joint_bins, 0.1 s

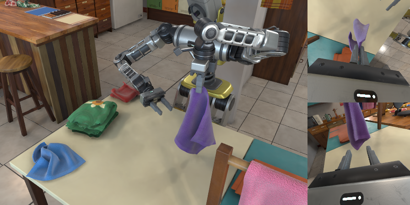R joints 44 43 -64 114 -92 18 -31, 433 28 982, 32 93 -18, 95 -32 0, 46. L joints 126 32 -105 72 -63 104 -40, 492 206 1185, 0 0 -100, -98 -20 0, 4. Torso joints 413. Base. Camera 1223 538 1659, -67 -48 -56, -59 81 1

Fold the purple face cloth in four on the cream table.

128 128 128 128 127 128 128 106 128 128 128 128 128 128 128 0 128 128 128 128
